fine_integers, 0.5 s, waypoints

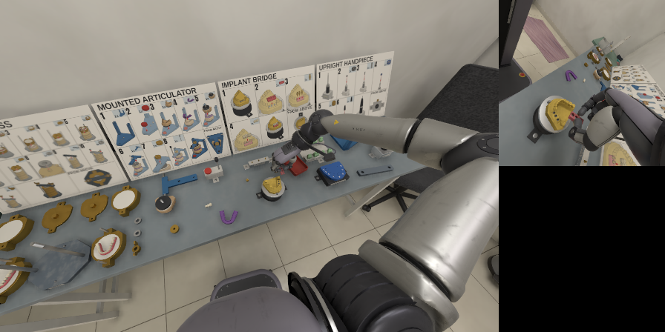R 426 -205 120, 0 1 -100, -5 100 1, 2, tips 15 27 90, 15 47 92, 5 36 58, -8 35 52. Base. Head -14 54. Camera 122 -20 615, 57 -14 -81, -24 -97 0
42595,-20534,12013,-844,31394,111,206,1452,2714,9017,1538,4712,9195,529,3649,5794,-799,3473,5188,0,0,0,-2418,9415

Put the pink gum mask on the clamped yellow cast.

42509,-20712,9796,3860,31174,135,44,1463,2983,8884,1543,4429,9051,525,3651,5787,-797,3475,5179,1,-1,0,-2408,9410
